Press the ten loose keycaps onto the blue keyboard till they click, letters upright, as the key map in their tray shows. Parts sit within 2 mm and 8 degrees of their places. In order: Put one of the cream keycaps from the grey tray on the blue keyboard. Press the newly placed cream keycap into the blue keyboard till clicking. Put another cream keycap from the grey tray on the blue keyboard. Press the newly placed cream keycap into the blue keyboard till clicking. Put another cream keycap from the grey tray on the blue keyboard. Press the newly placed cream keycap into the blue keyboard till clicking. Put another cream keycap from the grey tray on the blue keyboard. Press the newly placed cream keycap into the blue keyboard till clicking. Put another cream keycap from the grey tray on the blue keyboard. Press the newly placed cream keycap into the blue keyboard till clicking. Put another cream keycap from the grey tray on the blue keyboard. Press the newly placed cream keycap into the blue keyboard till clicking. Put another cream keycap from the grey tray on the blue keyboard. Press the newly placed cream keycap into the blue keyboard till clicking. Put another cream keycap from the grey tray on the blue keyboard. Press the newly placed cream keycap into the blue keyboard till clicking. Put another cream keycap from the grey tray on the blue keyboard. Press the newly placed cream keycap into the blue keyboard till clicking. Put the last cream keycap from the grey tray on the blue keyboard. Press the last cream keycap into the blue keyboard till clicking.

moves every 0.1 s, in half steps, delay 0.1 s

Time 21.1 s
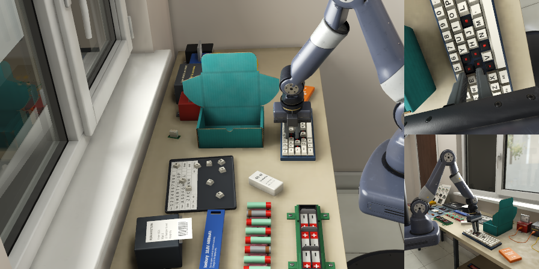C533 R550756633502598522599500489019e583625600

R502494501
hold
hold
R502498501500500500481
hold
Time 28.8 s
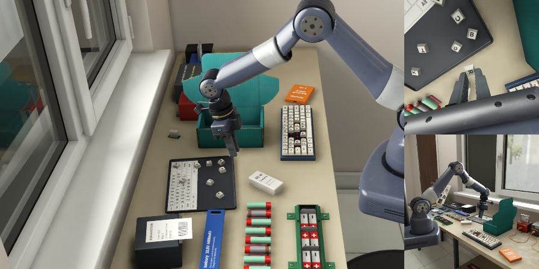C533 R508748606521598496518500598015e562638592

R570496548500426500500
R570496548500424500500
R570498548500424500500
R568498548501426498500
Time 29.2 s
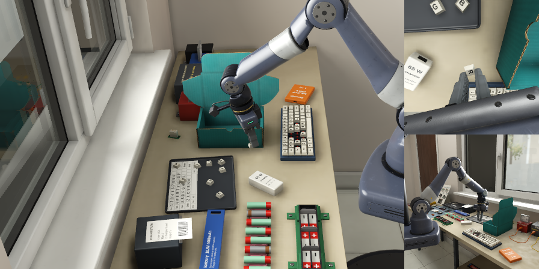C533 R523748617520598507463501593015e570631594

R567498550503426499500
R565498549502426501500
R564500546500426500500
R562504546500428500500
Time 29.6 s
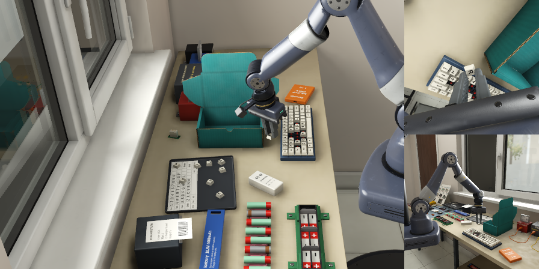C533 R535748626514598517423500564015e578626595

R558510544500432500500
R547516536500444500500
R534518525501460498500
R519518513501478498500
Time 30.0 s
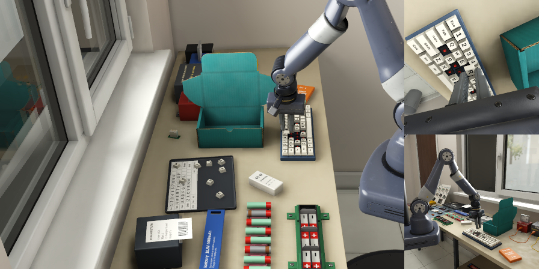C533 R547750636504598521402499520015e586623599

R509514505
hold
hold
hold
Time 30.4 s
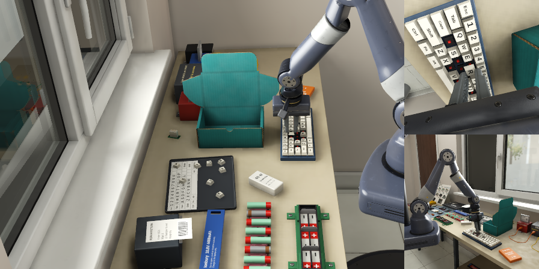C533 R550753637503598521401500511015e585624601

hold
hold
R500500500
hold
R500500500
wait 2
R500506500
R502512501500498500500
R502512501
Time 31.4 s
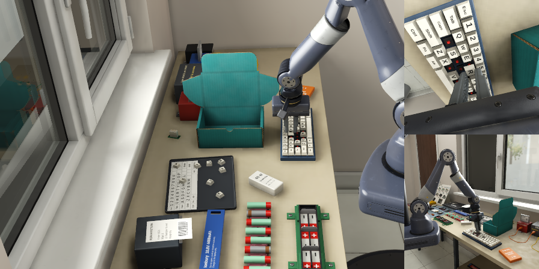C533 R549754637503598521401500511015e585624601

R503508499
hold
R500502500501500503510
R500500500501500503504
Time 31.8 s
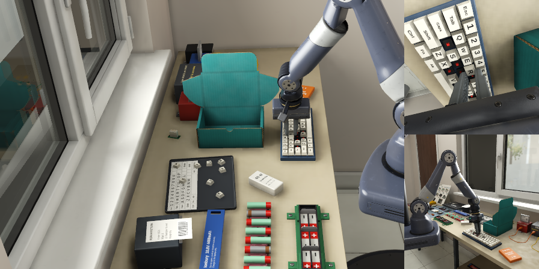C533 R549756637502598522401500510015e584625602

R502500501500500500500
hold
R502498501
R502496501
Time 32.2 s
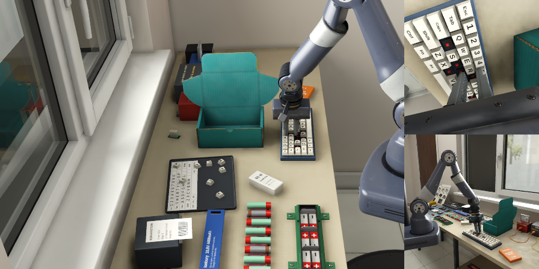C533 R549756637502598522401500510019e583625602

R502494501
hold
hold
R500498500
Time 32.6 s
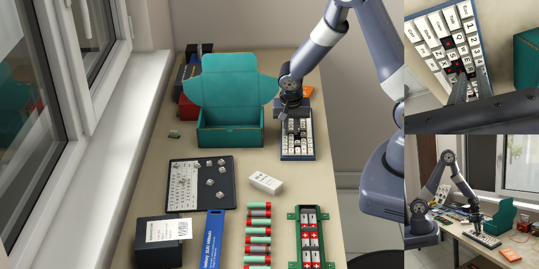C533 R549755637502598522401500510019e584625602

hold
R500498500500500500481
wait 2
R503500499
hold
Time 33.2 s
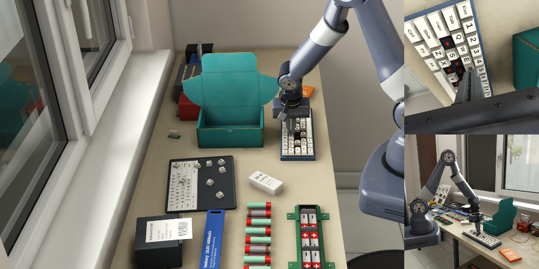C533 R549755637502598522401500510000e584625602

R502504501
R500508500
R500510500
R502514501
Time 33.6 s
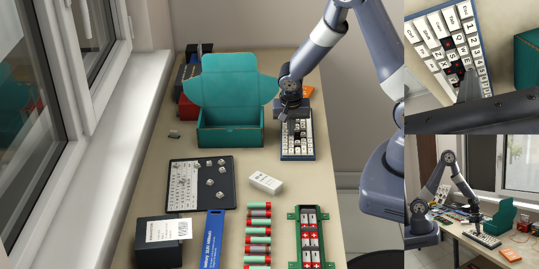C533 R549756637502598522401500510000e583625602

R502518501
R503522499
R502522501
hold
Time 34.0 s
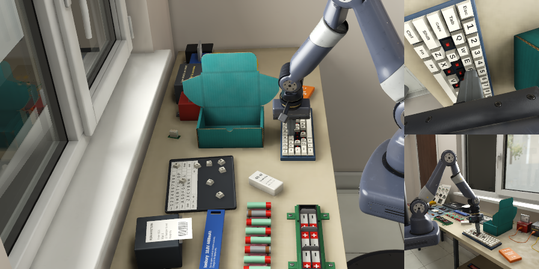C533 R550756637502598522401499510000e583625602

hold
R503508499
R501492496
R485468484496502501500
R460448471493504502523
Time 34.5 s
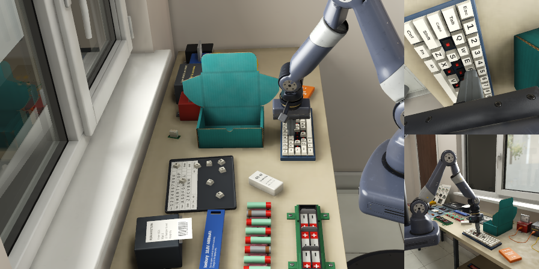C533 R550756637502598522401500510000e584625602

R435460457491508501500
R415480448489512502500
R406494443487514502500
R402498441484514503500
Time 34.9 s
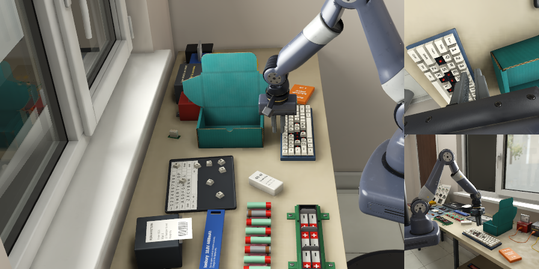C533 R536748629502599515401500516017e582624596

R400500443483514505500
R401502445485512505500
R399502444485512505500
R396502446485514505500
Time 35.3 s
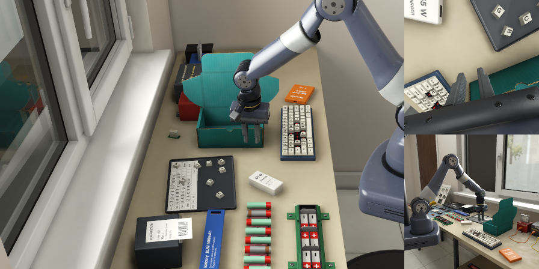C533 R515748616501600504403500526023e572630594

R396500448485514505500
R396500448485512507500
R397502448485512507500
R397504448487514508500
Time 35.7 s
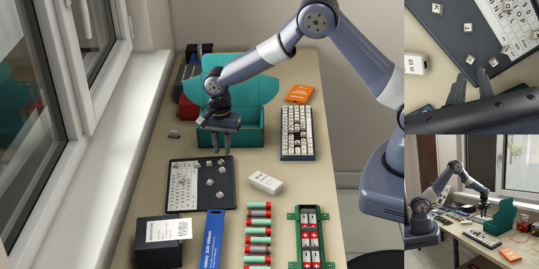C533 R492748604498600493406500535023e560640591

R401508450487514508500
R409514452487512506500
R429524466489510507500
R451532476492508505500
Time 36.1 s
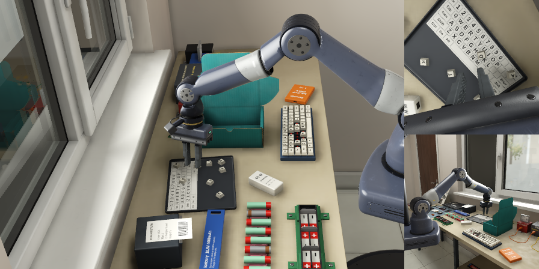C533 R468751592492598483411501545023e547657589

R474526489
R491518497
R499508502
hold
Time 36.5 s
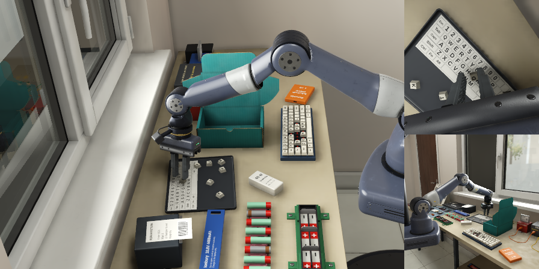C533 R463756589490598481412500547023e544662589

hold
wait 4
R504498501
hold
hold
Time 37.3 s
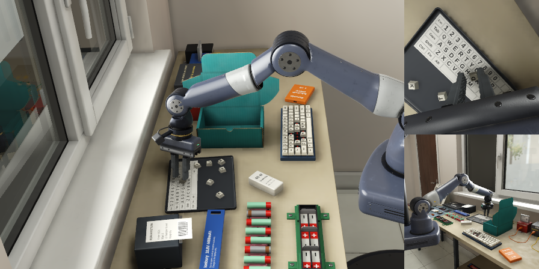C533 R463757589490598481412500547023e544662589

hold
R501506503499504502500
R501514503499506502500
R501516503
R502512501500502500500
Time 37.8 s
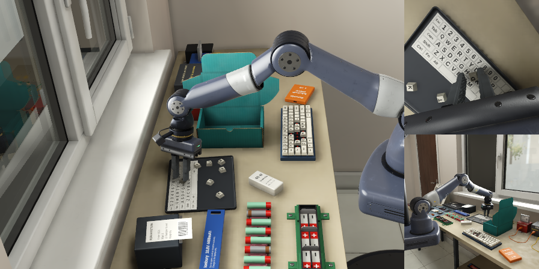C533 R463759590489597481413500550023e544663589

R502508501
hold
hold
R502498501499500502489
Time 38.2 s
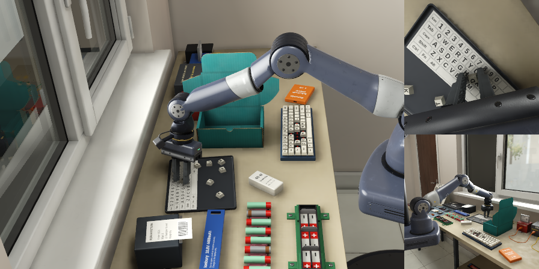C533 R463761590489598481413500550023e543664589

hold
R502498501500500500500
hold
hold
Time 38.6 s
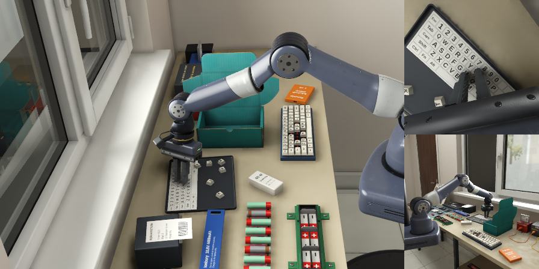C533 R463761590488597481413500550015e543664589

hold
R502486501
R506474502500502500500
R520458509500510500500
R538450518500522500500
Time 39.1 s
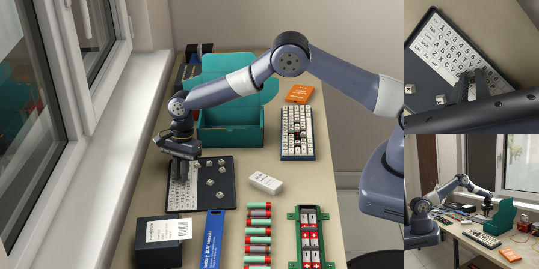C533 R463758590488597481414500551015e544662589

R558454529500542500500
R573468535500560500500
R579480539500570500500
R581490540500572500500
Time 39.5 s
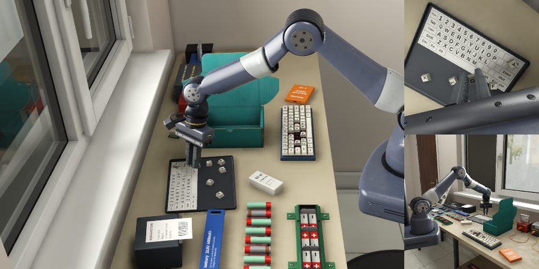C533 R474749596483597485433500574015e554647590

R583494541500572500500
R583496541500572500500
R584498543500574500500
R586500544500576500500
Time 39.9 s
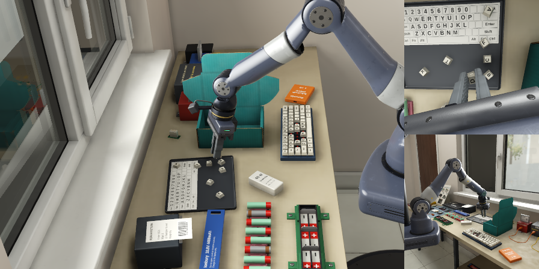C533 R492748604478597496480500598015e566634591

R585498541498574499500
R587498542498574499500
R587498542500574500500
R589500541501576498500
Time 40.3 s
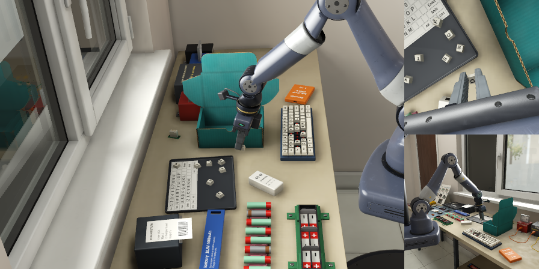C533 R512748615479597509541501591015e577626592

R588500540501574498500
R589498541500576500500
R590498539500574500500
R590500539500574500500
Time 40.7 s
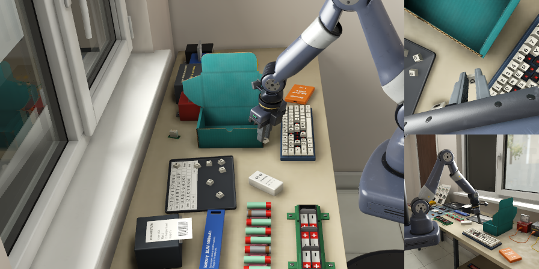C533 R528748622486597517579501561015e583623593

R586504537501574498500
R583506534499572497500
R566512528500558500500
R548518520500542500500
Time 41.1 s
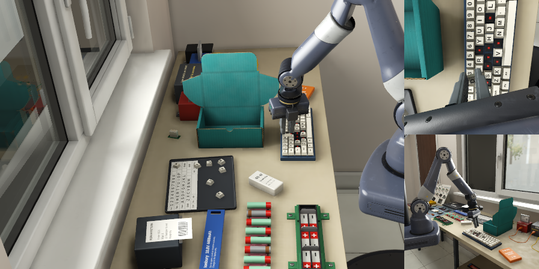C533 R549749631498598521600501506015e589621596

R526518509500524500500
R511512504
R504506501
R502502501
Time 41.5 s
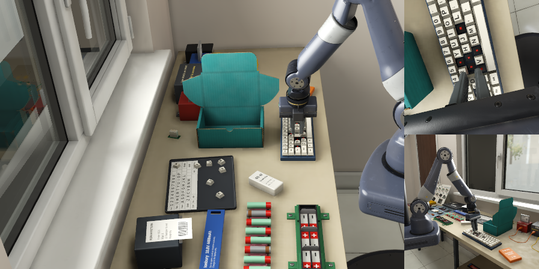C533 R554753633501598522600501491015e588622599

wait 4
R500500500
hold
hold
hold
R501506498500502500500
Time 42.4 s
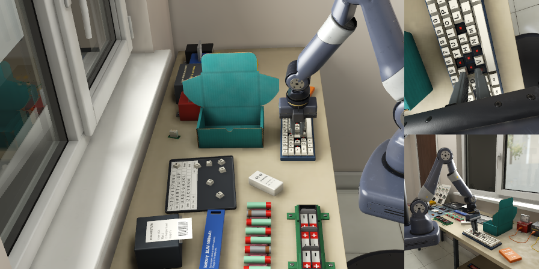C533 R554753633501598522600501491015e588622599

R501512498501504498500
R500512500
R502510501
hold
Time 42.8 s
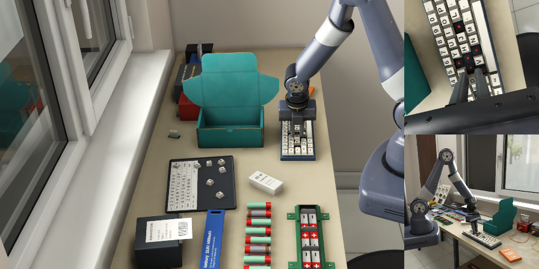C533 R554755633503598522599500489015e586623600

R502502501500500500504
R500500500
hold
hold
